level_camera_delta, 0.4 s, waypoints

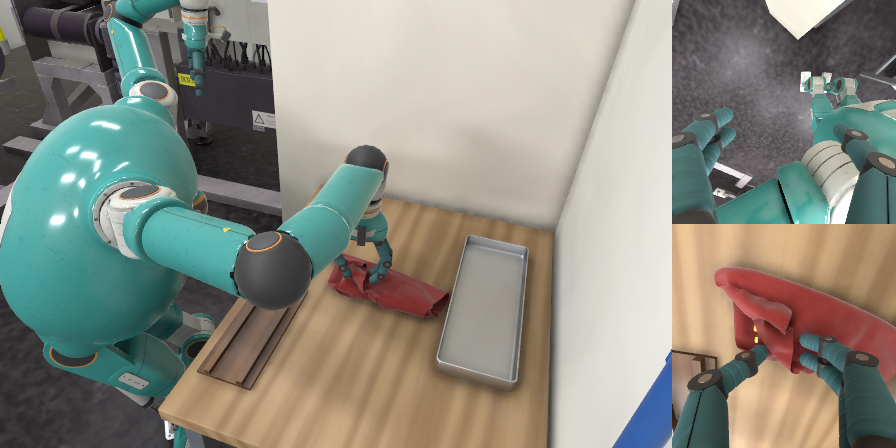R 54 659 720, 0 100 0, 99 0 -12, 34, tips 0 -26 146, 12 25 147, -12 25 147. L -344 482 1230, -9 99 -3, 25 -1 -97, 106, tips 0 62 145, 12 -61 146, -12 -61 146. Base. Camera 1583, 1 60 80, 100 -1 0

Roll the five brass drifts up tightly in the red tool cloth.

R499506500500500500499t500502500i500498500m500498500 L500500500500500500501t500501500i500501500m500500500 B500500500
